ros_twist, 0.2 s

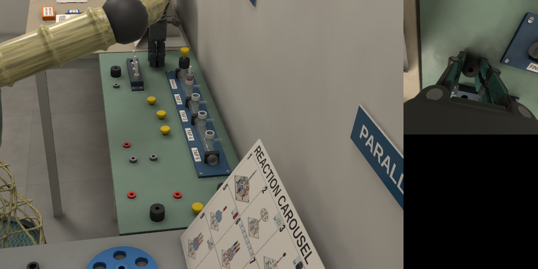R 630 385 24, 0 0 -100, 14 -99 0, 31. Camera 616 -1268 881, 9 81 -58, 100 -7 7

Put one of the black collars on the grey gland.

twist: {linear: {x: 0.002, y: 0.000, z: 0.058}, angular: {x: 0.00, y: 0.00, z: 0.00}}
gripper: {position: 0.026}
